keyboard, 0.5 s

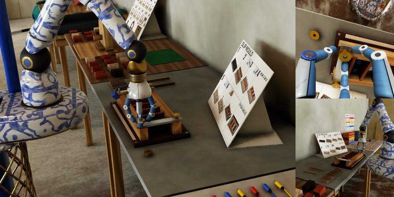R -71 689 1528, -1 100 0, 1 0 100, 43, tips 0 -30 147, 25 14 146, -26 15 147. Base. Camera 1638, -2 37 93, 100 7 0

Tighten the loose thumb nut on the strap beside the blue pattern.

> q45 x1
